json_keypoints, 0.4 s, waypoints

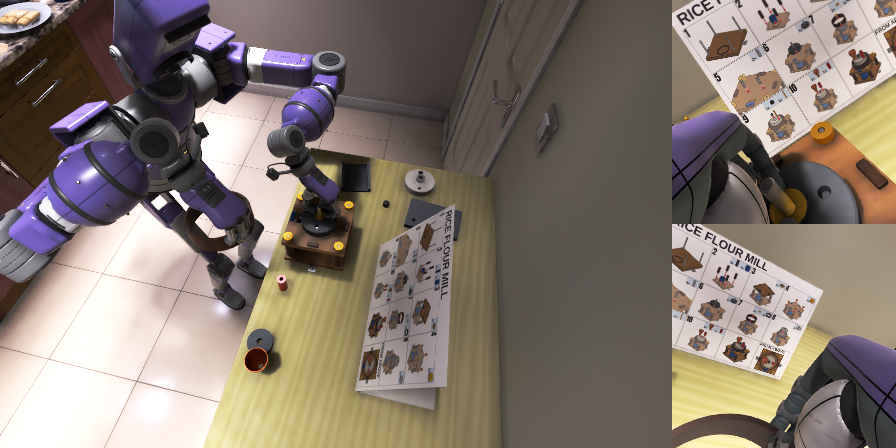R 460 -212 1178, 0 0 -100, 100 -6 0, 0, tips 14 40 124, 19 54 125, 4 51 126, -12 45 121. L 510 13 989, 0 -15 -99, -98 -18 3, 13, tips 18 -26 107, 18 -64 109, 6 -44 68, -10 -42 60. Base. Camera 816 -452 1786, -27 48 -83, 86 50 1
{"right": {"points": [459.8, -212.7, 1298.0, 449.7, -211.7, 1178.0, 469.7, -212.9, 1177.9], "thumb": [14.5, 40.0, 124.0], "index": [19.0, 53.9, 125.3], "middle": [3.6, 51.4, 125.5], "ring": [-12.1, 45.2, 120.7]}, "left": {"points": [509.6, 31.3, 1107.7, 493.5, 10.2, 989.5, 526.0, 16.0, 988.6], "thumb": [17.8, -26.2, 106.8], "index": [17.9, -64.4, 108.6], "middle": [6.3, -44.1, 67.7], "ring": [-9.9, -41.7, 59.9]}, "base": [0.0, 0.0, 0.000]}

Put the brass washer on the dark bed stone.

{"right": {"points": [460.1, -212.9, 1298.4, 449.9, -211.8, 1178.4, 469.8, -213.0, 1178.3], "thumb": [17.7, 69.1, 109.9], "index": [19.7, 35.5, 116.7], "middle": [4.1, 45.1, 122.3], "ring": [-11.5, 43.6, 119.4]}, "left": {"points": [509.5, 31.4, 1098.6, 495.3, 10.6, 980.3, 524.1, 15.7, 979.6], "thumb": [17.7, -28.1, 105.2], "index": [18.5, -60.5, 107.2], "middle": [6.3, -44.1, 67.8], "ring": [-9.9, -41.7, 60.0]}}
